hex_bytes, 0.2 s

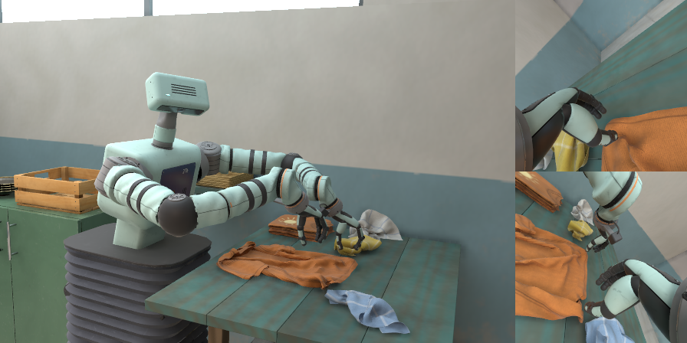R 156 391 1254, 7 100 4, 86 -9 51, 34, tips 13 16 104, 17 62 105, 3 62 105. L 289 454 1400, 0 100 0, -100 0 -7, 33, tips 13 -16 105, 17 -62 105, 3 -62 105. Base. Camera 1324, 0 16 99, 100 -3 0

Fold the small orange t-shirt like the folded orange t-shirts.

80380480080080080095880080080080080080080080080072773A81580A8196DF954800800800800800800800800800800800800
